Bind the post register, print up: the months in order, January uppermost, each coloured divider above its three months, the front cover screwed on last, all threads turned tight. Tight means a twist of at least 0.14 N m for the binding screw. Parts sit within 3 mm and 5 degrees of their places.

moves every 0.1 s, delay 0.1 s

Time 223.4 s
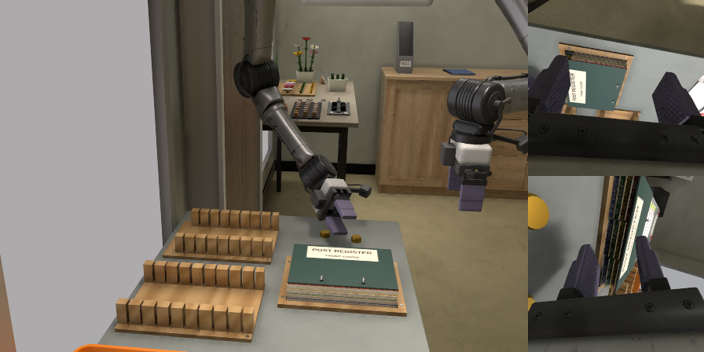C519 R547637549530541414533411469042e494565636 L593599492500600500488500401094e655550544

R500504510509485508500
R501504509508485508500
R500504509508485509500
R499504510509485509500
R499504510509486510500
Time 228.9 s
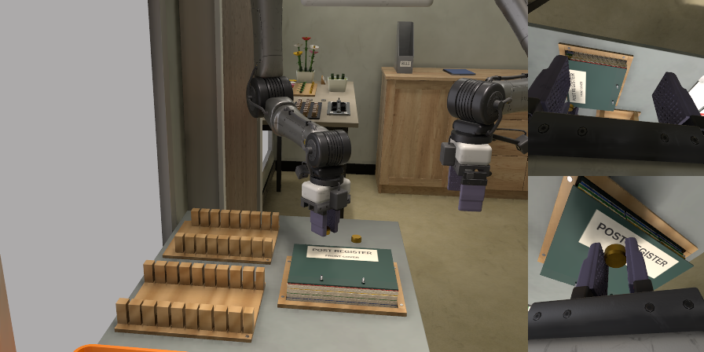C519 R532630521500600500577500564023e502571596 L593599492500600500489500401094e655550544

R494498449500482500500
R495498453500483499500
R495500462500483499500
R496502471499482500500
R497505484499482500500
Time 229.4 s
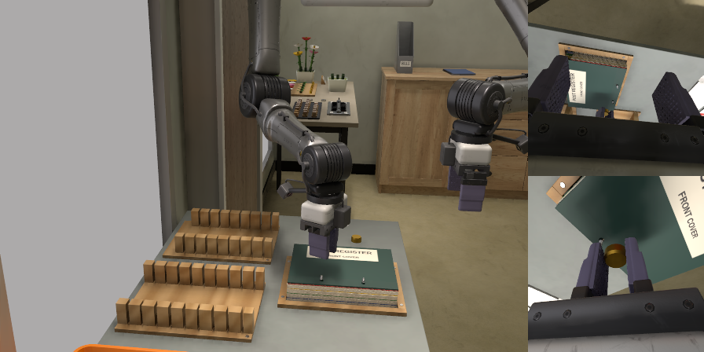C519 R529629495500600501551499586023e500566569 L593599492500600500489500401094e655550544

R499507494500484500500
R500505499500490500500
hold
hold
hold
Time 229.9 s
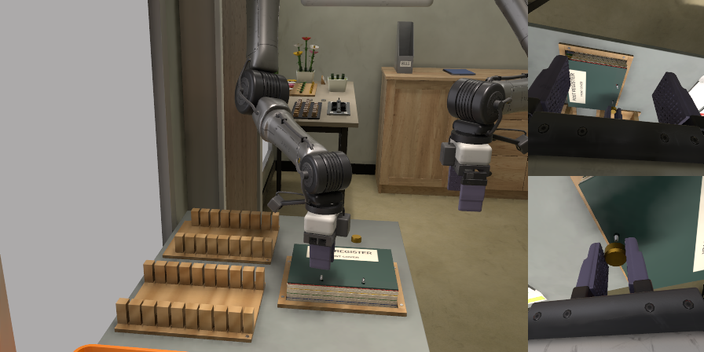C519 R528631490500600500530500595023e498563563 L593599492500600500488500401094e655550544

hold
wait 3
R502510499
R504518499
R503516499
R501510499
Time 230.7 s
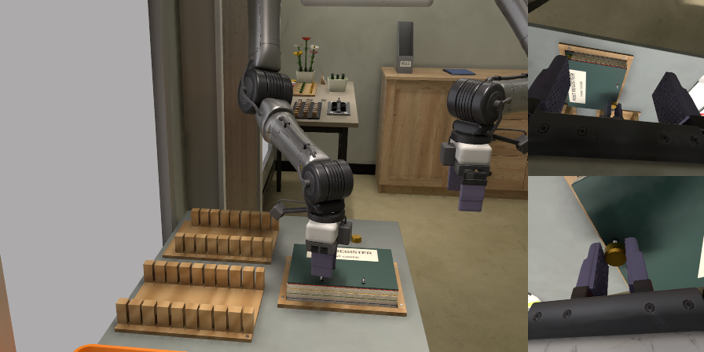C519 R529636490500600500530500595023e500563562 L593599492500600500489500401094e655550544

R499507500
hold
hold
hold
R498501502
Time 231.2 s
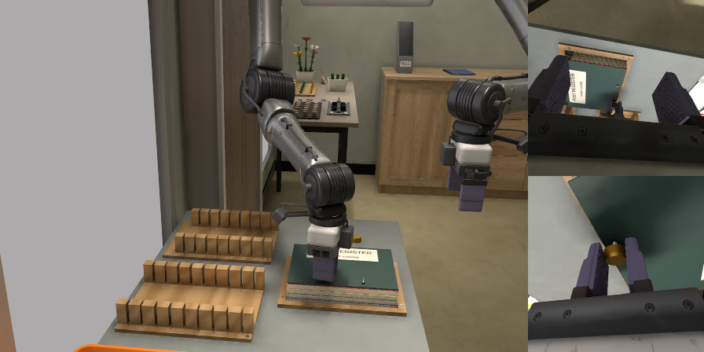C519 R530637490500600500530500595023e501562561 L593599492500600500489500401094e655550544

R498499503
hold
hold
R500502500
R500504500
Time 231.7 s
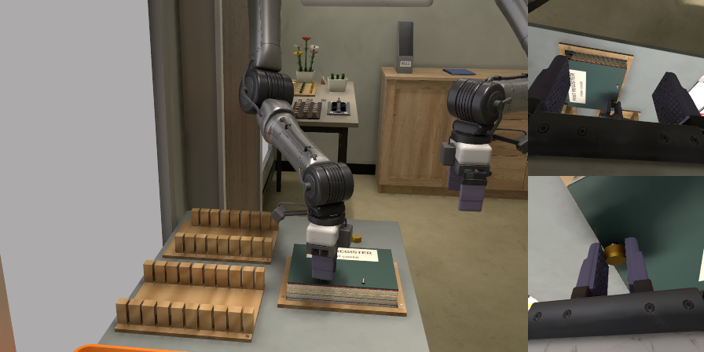C519 R529637490500600500530500595023e501563562 L593599492500600500488500401094e655550544

R500505501
hold
hold
R500501500
R499498498
hold
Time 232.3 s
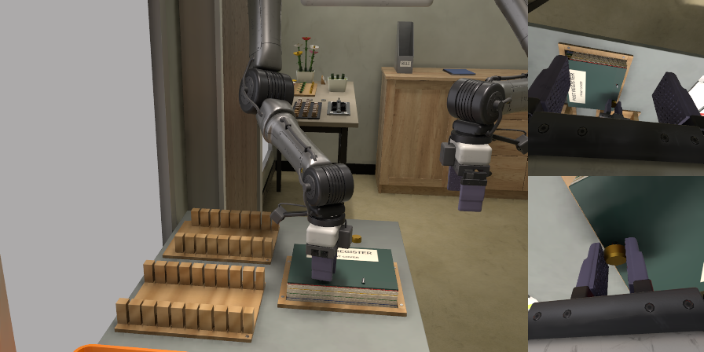C519 R529637490500600500530500595023e501562561 L592599492500600500489500401094e655550544

R500500498
R500503499
R500504500
R500505500
hold
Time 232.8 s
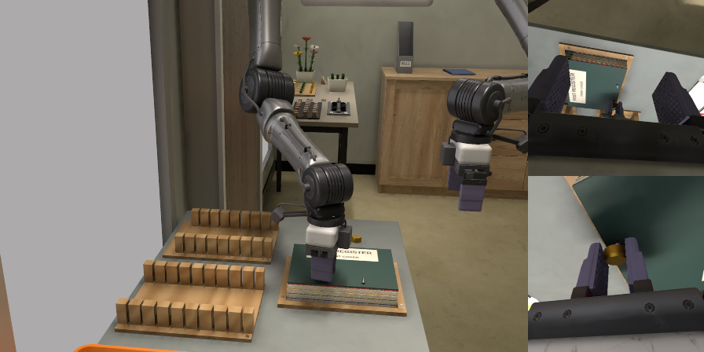C519 R529637489500600500531500595023e501562560 L592599492500600500489500401094e655550544

hold
R499501502
R498499503
hold
hold
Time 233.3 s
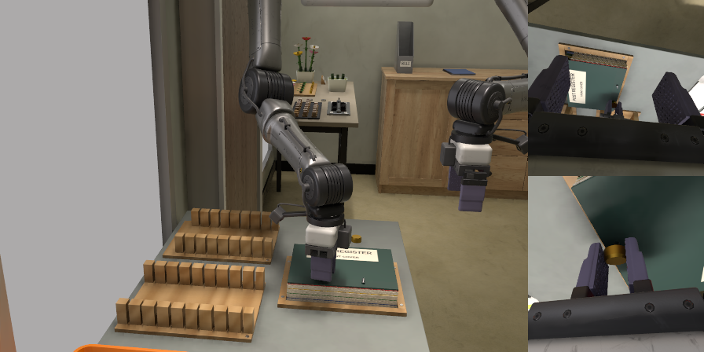C519 R529637490500600500530500595023e500562561 L593599492500600500488500401094e655550544

R500502500
R500504500
R500504500
hold
hold
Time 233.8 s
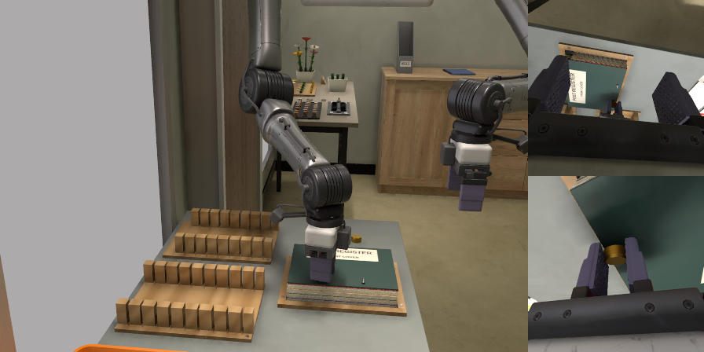C519 R529638490500600500531500595023e501562561 L593599492500600500489500401094e655550544

R500503500
R500505500
hold
R500505500
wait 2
R499500501
R498497502
R498496501
R498499500
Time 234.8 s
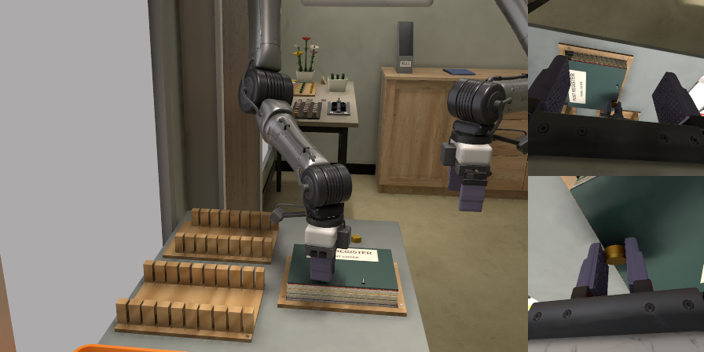C519 R529637490500600500530500595023e500563562 L593599492500600500489500401094e655550544

R498503500
R498505500
R498504501
hold
hold
R499503500
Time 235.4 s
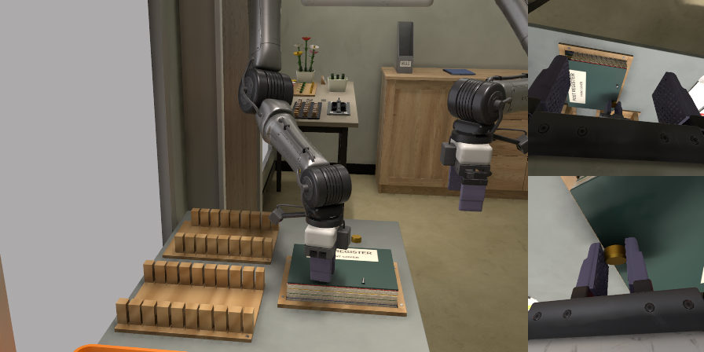C519 R529638490500600500531500595023e500562561 L593599492500600500489500401094e655550544

R501505500
hold
R501505500
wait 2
R498500501
R496497502
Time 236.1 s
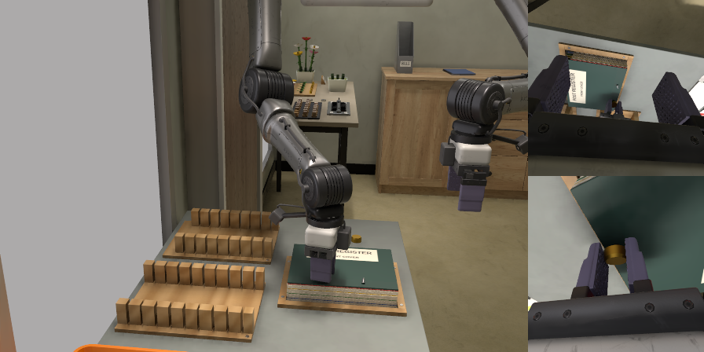C519 R529638490500600500531500595023e501562561 L592599492500600500488500401094e655550544

R496496502
R496499501
R497503500
R497505500
R497504501
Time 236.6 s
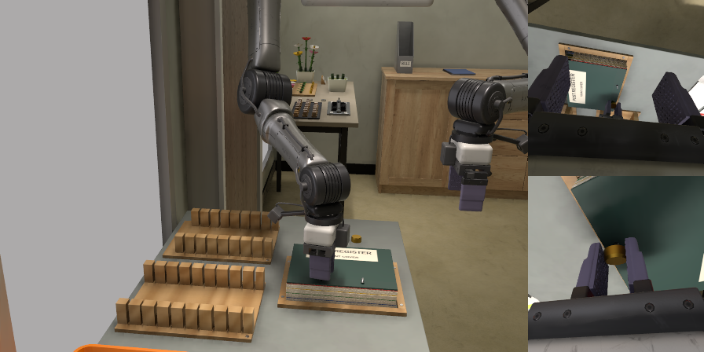C519 R528637490501600500530500595023e500563562 L593599492500600500489500401094e655550544

R497502501
hold
hold
R499503500
R500505499
R501505499
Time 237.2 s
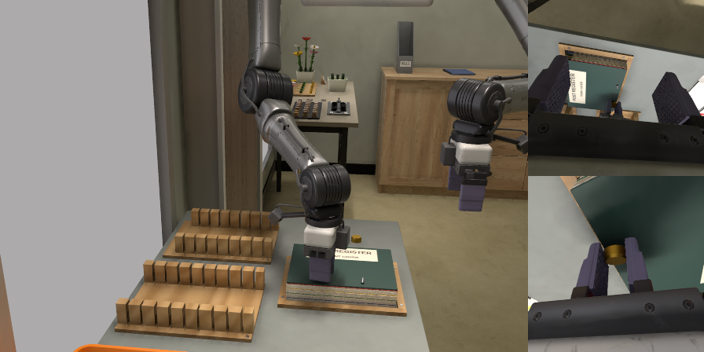C519 R528638490500600500531500595023e500562561 L592599492500600500488500401094e655550544

hold
hold
R501500500
R501497500
R501496500
R500499500
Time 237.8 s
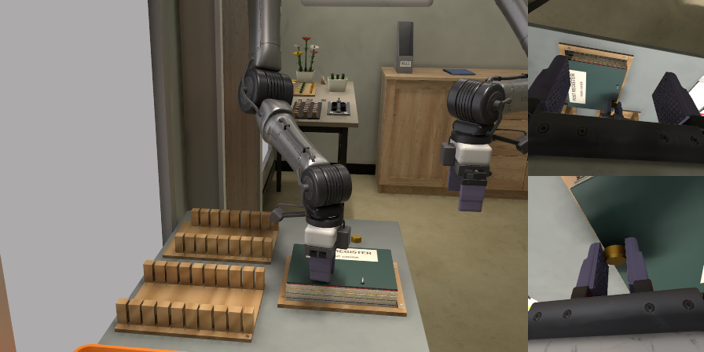C519 R529637490500600500531500595023e500562561 L593599492500600500488500401094e655550544

R500503500
R501504500
R501503500
R501502500
hold
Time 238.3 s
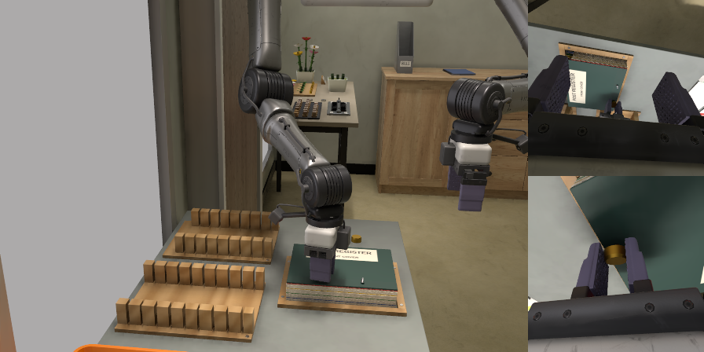C519 R529638490500600500531500595023e501562561 L592599492500600500489500401094e655550544

hold
R500503500
R500505500
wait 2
R502501499
R504497499
R505496499
R504498499
R501503500
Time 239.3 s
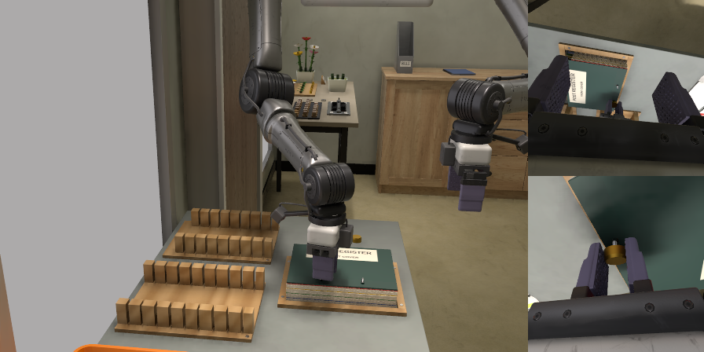C519 R530637490500600500530500595023e501562561 L593599492500600500489500401094e655550544

R499505500
R500503500
hold
hold
R499497501
R500492502
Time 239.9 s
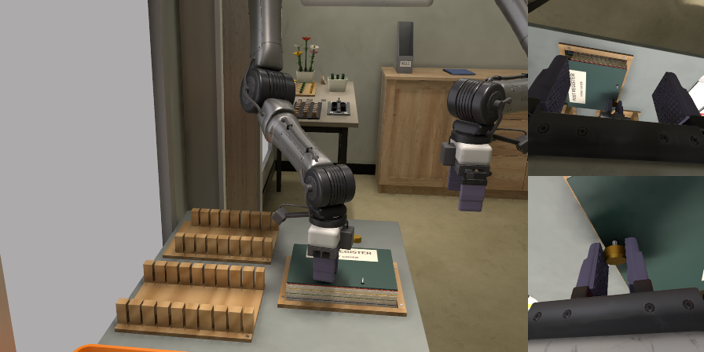C519 R530637490500600500530500595023e502562560 L593599492500600500489500401094e655550544

R508491503
R516495504
R520501504
R517506504
R509509503
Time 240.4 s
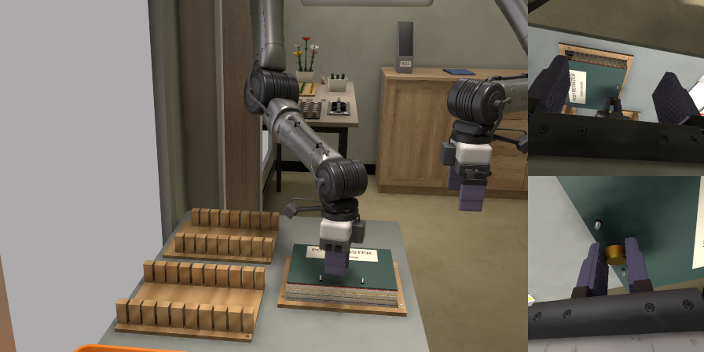C519 R536635492500600500531500595023e504563562 L593599492500600500489500401094e655550544

R503511501
R499509500
R499506499
hold
R500503501500500500520
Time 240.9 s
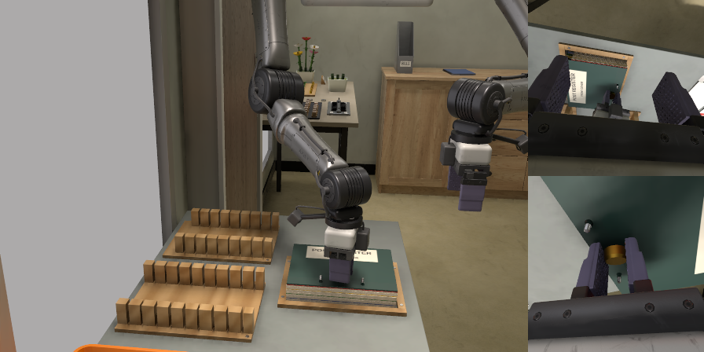C519 R538639492500600500530500595023e506562561 L592599492500600500489500401094e655550544

hold
hold
hold
R500501500
hold
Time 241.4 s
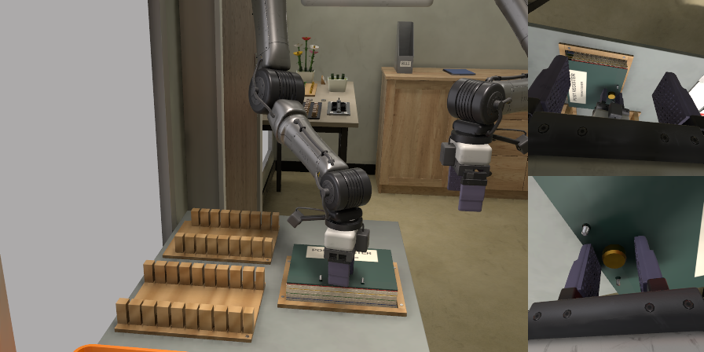C519 R538640492500600500530500595043e507562561 L593599492500600500488500401094e655550544

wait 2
R500500500500500500460
R500500500500500500460
R500500500500500500460
hold
R500500500500500500461
hold
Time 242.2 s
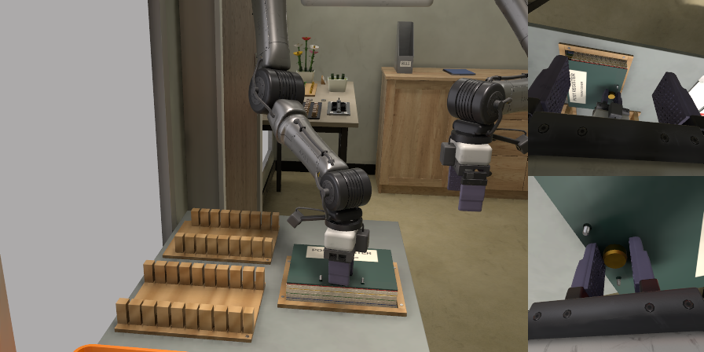C519 R538640492500600500530500595026e507562561 L593599492500600500489500401094e655550544

hold
hold
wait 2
R500493500
R499486500
R496484499
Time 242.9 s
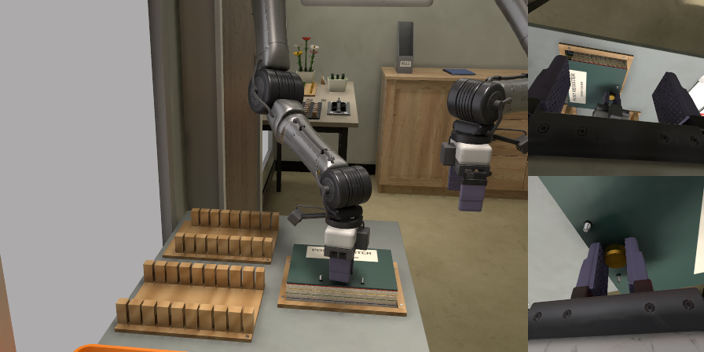C519 R538638492500600500530500595023e506562561 L593599492500600500489500401094e655550544

R491486498
R485488497
R480491496
R481495497
R487498497
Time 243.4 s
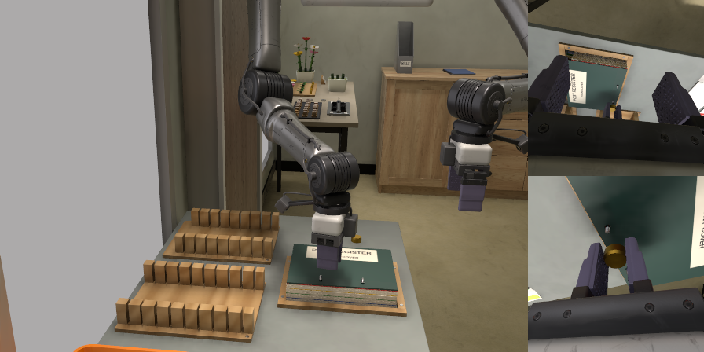C519 R531631491500600500530500595023e500563563 L592599492500600500489500401094e655550544

R494499499
hold
R500500500
hold
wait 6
R500509500
